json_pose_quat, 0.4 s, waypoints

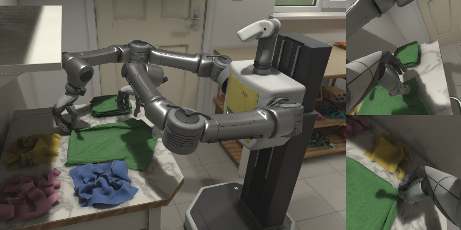R 768 -143 826, -25 2 -97, 96 -9 -25, 0, tips 18 48 132, 25 63 135, 6 61 134, -11 58 131. L 530 -163 862, 4 -7 -100, -52 85 -8, 42, tips 14 -22 134, 25 -80 135, 6 -80 135, -11 -80 131. Base. Camera 739 922 1457, -30 -82 -49, -95 31 5
{"right": {"position": [0.768, -0.143, 0.826], "rotation": [0.094, -0.732, -0.670, 0.087], "gripper": 0.000, "thumb": [0.018, 0.048, 0.132], "index": [0.025, 0.063, 0.135], "middle": [0.006, 0.061, 0.134], "ring": [-0.011, 0.058, 0.131]}, "left": {"position": [0.530, -0.163, 0.862], "rotation": [0.010, -0.271, 0.962, -0.041], "gripper": 0.042, "thumb": [0.014, -0.022, 0.134], "index": [0.025, -0.080, 0.135], "middle": [0.006, -0.080, 0.135], "ring": [-0.011, -0.080, 0.131]}, "base": [0.000, 0.000, 0.000]}

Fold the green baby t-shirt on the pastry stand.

{"right": {"thumb": [0.019, 0.060, 0.127], "index": [0.023, 0.052, 0.131], "middle": [0.006, 0.058, 0.133]}, "left": {"position": [0.527, -0.167, 0.842], "rotation": [0.008, -0.243, 0.969, -0.044]}}
